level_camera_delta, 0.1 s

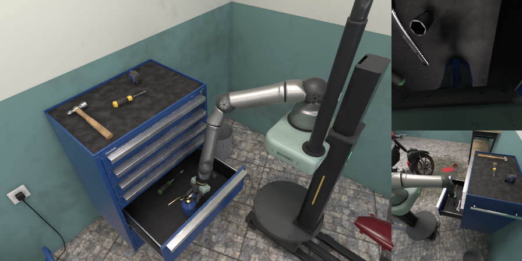R -62 1298 882, -26 94 -22, 65 0 -76, 14. Base. Camera 1374, -3 67 75, 100 5 0

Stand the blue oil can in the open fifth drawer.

R500513500500500501486 B500500500
